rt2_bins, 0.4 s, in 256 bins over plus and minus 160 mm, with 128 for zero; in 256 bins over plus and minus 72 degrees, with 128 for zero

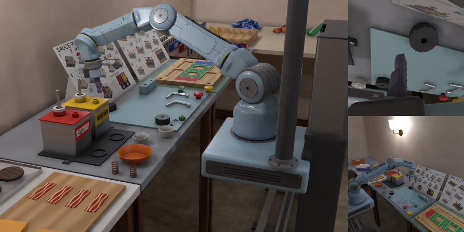R 693 -87 95, -18 0 -98, 48 -87 -9, 69. Base. Camera -178 1432 688, 32 -87 -38, -94 -34 -1

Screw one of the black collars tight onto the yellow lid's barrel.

0 112 121 112 128 129 129 10 128 128 128
